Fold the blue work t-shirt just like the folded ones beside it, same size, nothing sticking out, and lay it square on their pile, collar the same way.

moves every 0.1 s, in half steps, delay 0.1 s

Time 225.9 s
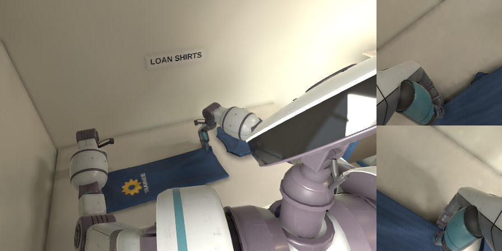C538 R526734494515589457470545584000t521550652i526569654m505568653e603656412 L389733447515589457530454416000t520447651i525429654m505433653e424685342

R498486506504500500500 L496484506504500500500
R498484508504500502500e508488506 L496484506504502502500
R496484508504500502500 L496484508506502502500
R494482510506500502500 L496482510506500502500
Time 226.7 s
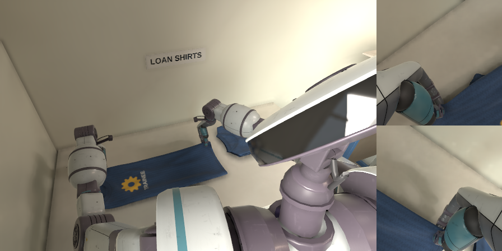C538 R524728498513592463470539587000t521550652i526569654m505568653e605653413 L388727450513592463530461413000t520447651i525429654m505433653e424684342

R496492512506500502500 L496492512506500502500
R496492510504500502500 L496494510504500502500
hold
hold
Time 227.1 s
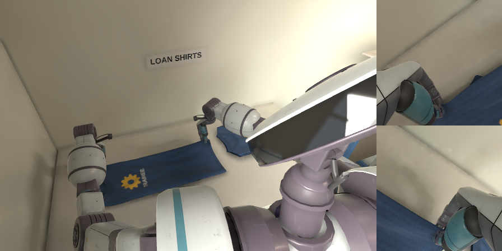C538 R523726500512594467469535589000t521550652i526569654m505568653e605653414 L387725453512594467531465412000t520447651i525429654m505433653e424684342

L500500500
hold
hold
hold
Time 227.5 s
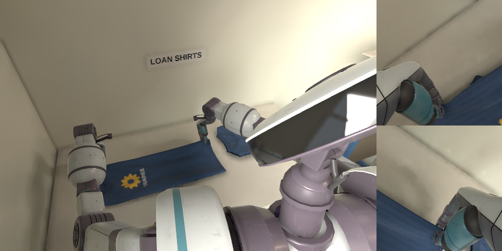C538 R523726501512594468469534589000t521550652i526569654m505568653e605653414 L386725453512594467531465411000t520447651i525429654m505433653e423684342

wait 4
L500500498
R502500496 L502500496 B502500500
R504500490 L504500490 B504501500
R506502488 L506500486 B507502500
R506502484 L506502482 B509503499
